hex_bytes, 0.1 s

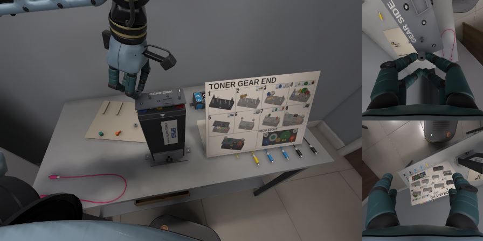R 319 99 162, 0 100 0, -97 0 25, 112, tips 19 -66 131, 19 66 131, -19 66 131, -19 -66 131. L -124 254 293, -24 97 7, -28 0 -96, 12, tips 19 12 131, 19 -16 131, -19 -6 130, -19 6 130. Base. Camera 594, 0 79 61, 100 0 0

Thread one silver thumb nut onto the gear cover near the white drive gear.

7FE8048008008008000008008008008008008008008008008008008007F27D680488F80BA6DFFF800800800800800800800800800800800800800800800
